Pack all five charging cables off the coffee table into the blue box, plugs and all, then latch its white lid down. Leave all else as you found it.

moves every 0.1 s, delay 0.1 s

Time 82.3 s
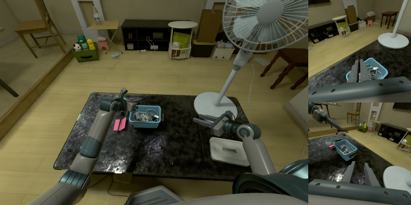C549 R563660360447555565578500563036e607645235 L477660397545557569584500446006e423645272 E486549

L499549499e507505493
L499552499498499502500e507504495
L499551499498499502500e507503497
L500546499497500502500e507501500
L500541499497500502500
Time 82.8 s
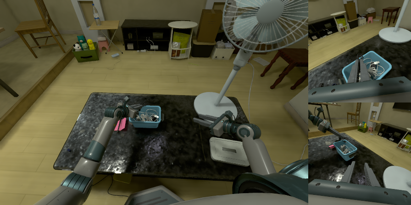C549 R563660360447555565578500563036e607645235 L477680397543560567584500446006e425647269 E486549

L500537499497500502500
L499535499496499503500
L499533499496499503500
L499530500496500503530
L499520500497500502500
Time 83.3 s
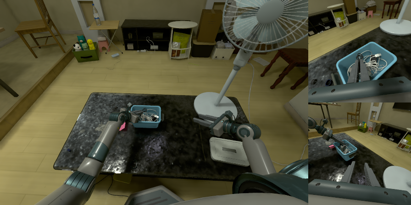C549 R563660360447555565578500563036e606645235 L477696397541565564584500446006e428646272 E486549

L500510500
L500502499
hold
hold
hold
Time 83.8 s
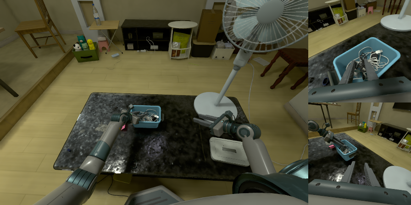C549 R563660360447555565578500563036e606645235 L477700397540567563584500446036e429646272 E486549

hold
hold
hold
hold
hold
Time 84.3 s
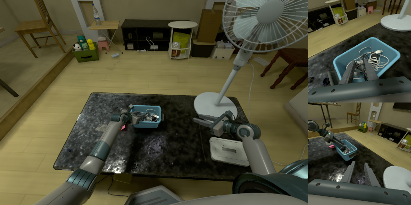C549 R563660360447555565578500563036e606645235 L477700397540567563584500446036e429646272 E486549

hold
hold
hold
hold
hold
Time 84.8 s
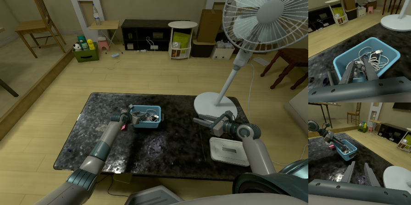C549 R563660360447555565578500563036e606645235 L477700397540567563584500446036e429646272 E486549

L498487497501500499500
L496473494502500499500
L492459490503500498500
L488452487504501497500
L477452485504501497500
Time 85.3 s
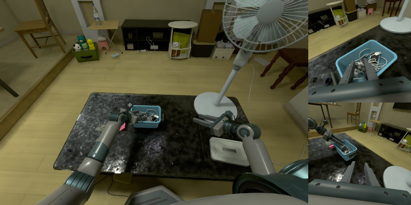C549 R563660360447555565578500563036e606645235 L475691395541565564584500446036e425647269 E486549

L467456483504502497500
L455465481503504498500e457498482
L446473480503505498500
L441479479502506498500
L439481479502505498500
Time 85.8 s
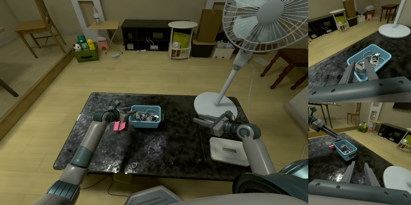C549 R563660360447555565578500563036e607645235 L459676388545560566582500443036e407646261 E486549

L439481479502505498500
L438482479502505498500
L438481479502506498500e453483481
L437482479502506499500
L438482479502506499500
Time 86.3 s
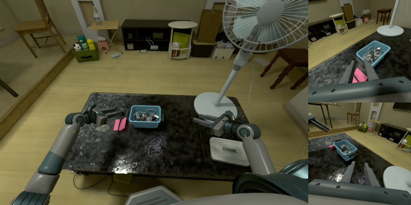C549 R564659360447555565578500563036e607645235 L434669380551558563578500437036e387640253 E486549

L438482480502505499500
L439482480502505498500
L442482480501505498500
L449484483501504499500e477484489
L460487486501504499500
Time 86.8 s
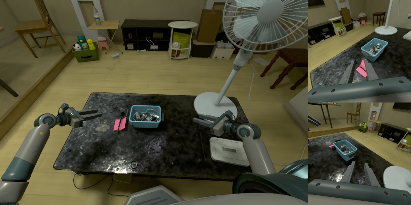C549 R564659360447555565578500563036e607645235 L409662372557555561573500432036e372631246 E486549

L475492491
hold
L496498498
hold
hold
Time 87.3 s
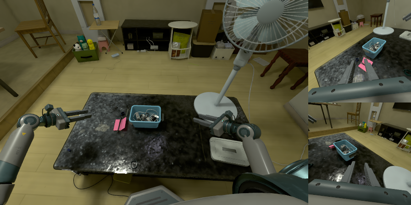C549 R564659360447555565578500563036e607645235 L401659369559554560571500430036e370630245 E486549

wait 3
Re503504502 Le498503500
Re504507503 Le497506501
Re505511504 Le496509501
R500498500e505513506 Le496510501
Re506515507 L500497500e495512502
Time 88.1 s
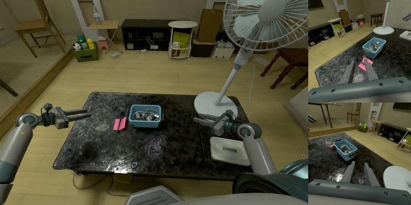C549 R564657360447555565578500563036e608645236 L401657369559554560571500430036e369629245 E486549

Re507517508 Le494514502
R500498499e508519509 Le493515502
Re509521510 Le493517502
R500498499500500501500e509522512 Le492518503
Re510523513 Le492519504
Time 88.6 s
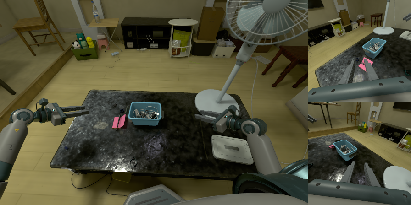C549 R564648360448555565578500563036e611645239 L401648369559554560571500430036e366627246 E486549

Re510523514 L501498499e492519504
Re510523515 Le492519504
Re511522516 Le493518505
Re511521516 Le493518505
Re511521517 Le493517506
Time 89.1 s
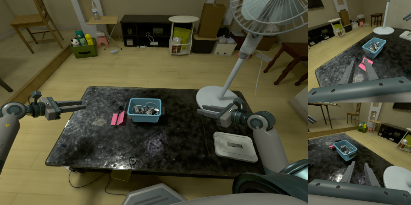C549 R564636360447555565578501563036e616642245 L401636369559554560571500430036e363623247 E486549

Re511520517 Le493518506
Re511520518 Le494518506
Re511519518 L500499500e494517507
Re511517518 Le494516506
Re510515516 Le495514506
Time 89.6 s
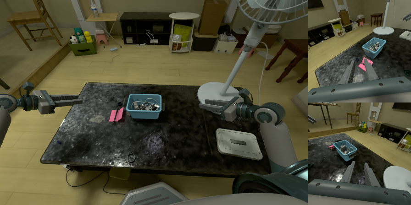C549 R564625360447555565578501563036e620639252 L401625369559554560571500430036e360619250 E486549

R500500500e508512514 L501500499e496512505
Re506510511 Le497510504
Re505508509 Le498508503
L500500499
Re502505505 Le499505502
